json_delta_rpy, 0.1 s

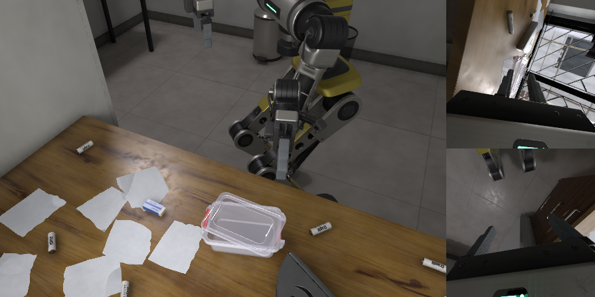R 341 21 554, 0 0 -100, 0 100 0, 110. L 305 529 456, 41 84 -36, 15 33 93, 30. Camera 573 1011 1007, -20 -72 -67, -95 30 -3

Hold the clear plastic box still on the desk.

{"left": {"position": {"x": 1.9, "y": 0.0, "z": 0.0}, "rotation": {"roll": 0.5, "pitch": -0.3, "yaw": 0.1}, "grip": 0.24}}
